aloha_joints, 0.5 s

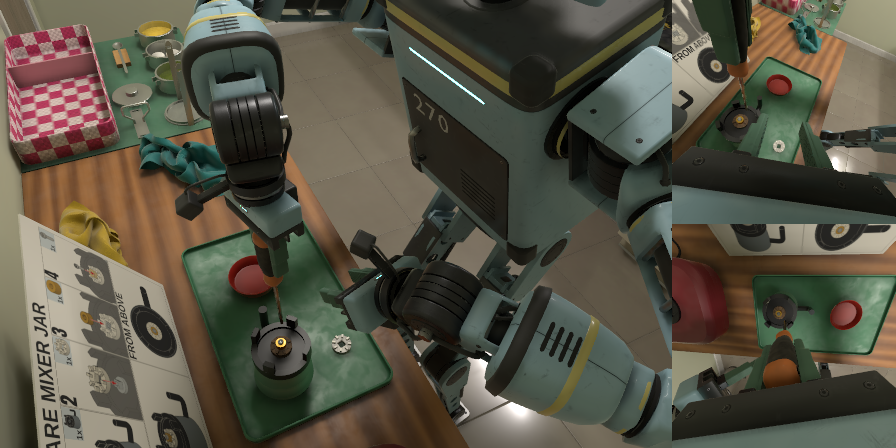R joints 126 2 -101 79 -69 79 65, 472 74 265, -2 10 -99, 14 -98 -10, 29. L joints 82 65 -70 130 96 -46 -25, 389 128 211, 13 -75 -65, -99 -17 -1, 44. Torso joints 465. Base. Camera 638 496 821, -36 -57 -73, -86 52 2
[1.426, 1.138, -1.229, 2.269, 1.680, -0.805, -0.438, 0.40, 2.194, 0.036, -1.756, 1.371, -1.200, 1.372, 1.142, 0.26, 0.465, 0.000, 0.000, 0.000]

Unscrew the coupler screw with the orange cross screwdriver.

[1.419, 1.154, -1.227, 2.272, 1.691, -0.803, -0.453, 0.40, 2.215, -0.115, -1.776, 1.186, -1.196, 1.474, 1.109, 0.00, 0.465, 0.000, 0.000, 0.000]
